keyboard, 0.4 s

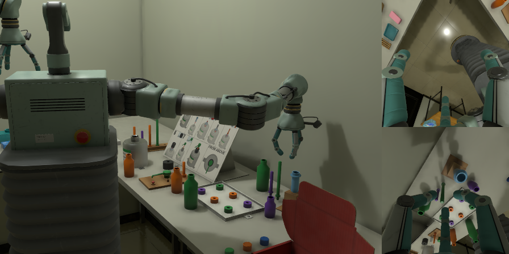R 354 488 1461, 0 100 0, -78 0 -62, 38, tips 0 -27 146, 24 13 146, -24 13 146. L -656 214 1606, 0 100 0, 98 0 19, 142, tips 0 82 147, 71 -41 147, -71 -41 147. Base. Camera 687, 0 26 97, 100 -1 0

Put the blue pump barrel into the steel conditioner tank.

R> d14 f14 s39 q2
